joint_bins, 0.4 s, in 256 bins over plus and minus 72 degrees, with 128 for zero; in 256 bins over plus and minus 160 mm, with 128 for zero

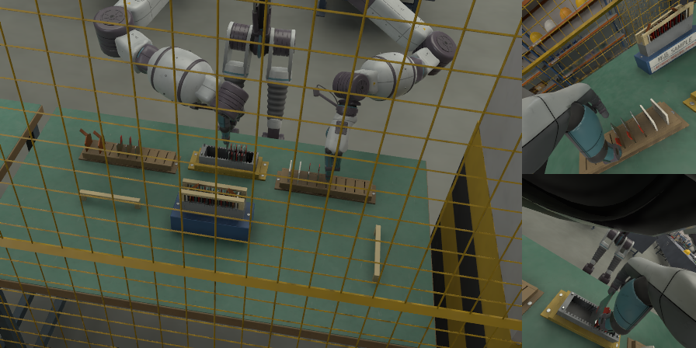R joints 99 24 -87 88 116 -104 -110, 598 -9 154, -2 0 -100, -100 3 2, 28, tips 21 24 153, 22 91 154, 9 55 80. L joints 45 61 -33 122 41 -74 45, 632 314 103, 0 -1 -100, -100 1 0, 42, tips 22 -15 153, 22 -101 155, 9 -54 93. Torso joints 510. Base. Camera 2002 209 1420, -70 -5 -71, -14 99 6

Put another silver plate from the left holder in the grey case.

126 127 126 127 125 130 126 29 128 128 128 128 128 128 128 128 128 124 127 127 126 124 133 128 91 128 128 128 128 128 128 128 128 128 128 128 128 128
